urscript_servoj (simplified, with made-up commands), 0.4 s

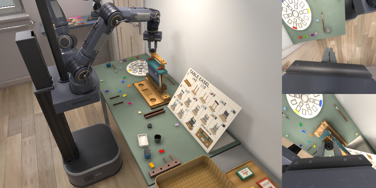R joints -12 37 3 73 -21 76 151, 544 -142 294, 0 1 -100, 77 -64 -1, 27. L joints -23 -5 -31 109 -23 73 74, 338 334 327, 1 0 -100, -96 26 -1, 2. Torso joints 573. Base. Camera -22 -1257 911, 31 73 -62, 91 -41 -4
right: servoj([-0.2086, 0.6476, 0.0566, 1.2744, -0.3747, 1.3255, 2.6333])
right: rq_move(193)
left: servoj([-0.4088, -0.0886, -0.5368, 1.9004, -0.4063, 1.2788, 1.2834])
left: rq_move(251)
set_torso([0.573])
set_base([0.000, 0.000, 0.0000])

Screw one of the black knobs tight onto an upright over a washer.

right: servoj([-0.2234, 0.6498, 0.0363, 1.2692, -0.3646, 1.3316, 2.8496])
right: rq_move(168)
left: servoj([-0.4097, -0.0901, -0.5354, 1.8972, -0.4062, 1.2835, 1.2839])
left: rq_move(241)
set_torso([0.572])
set_base([0.000, 0.000, -0.0002])
